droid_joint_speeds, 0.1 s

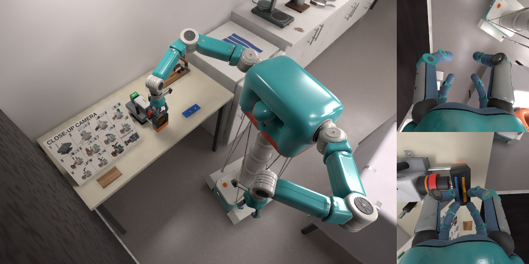R joints 84 69 -92 85 103 -72 -28, 509 -383 993, 0 3 -100, 53 85 2, 26, tips 0 -20 123, 20 0 123, 0 20 123, -17 0 122. L joints 86 73 -68 105 -77 95 -55, 442 302 1131, 0 0 -100, -29 -96 0, 53, tips 0 33 123, 33 0 123, 0 -33 123, -33 0 123. Torso joints 511. Base. Camera 800 433 2064, -32 -46 -83, -86 51 4

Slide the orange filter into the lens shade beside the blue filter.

[0.06, 0.04, 0.03, 0.02, 0.03, -0.08, 0.00, 0.79, 0.000, 0.000, 0.000, 0.000, 0.000, 0.000, 0.000, 0.000, 0.000, -0.019, 0.000, 0.013, 0.00, 0.00, 0.00, 0.00, 0.00, 0.00, 0.00, 0.58, 0.000, 0.000, 0.000, 0.000, 0.000, 0.000, 0.000, 0.000, 0.000, 0.000, 0.000, 0.000, 0.000, 0.000, 0.000, 0.00]
